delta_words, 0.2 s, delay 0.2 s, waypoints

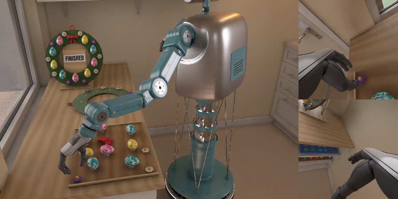R 125 518 1810, 0 100 0, -77 0 64, 96, tips 15 -12 123, 21 106 124, 4 106 125. L -280 644 750, 0 100 0, 78 0 62, 38, tips 15 -20 124, 24 -73 126, 6 -73 125. Base. Camera 719, 0 44 90, 100 1 0

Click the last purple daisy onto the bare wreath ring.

R up 1 L down 26 away 1 close 12t500495500i500507500m500506500
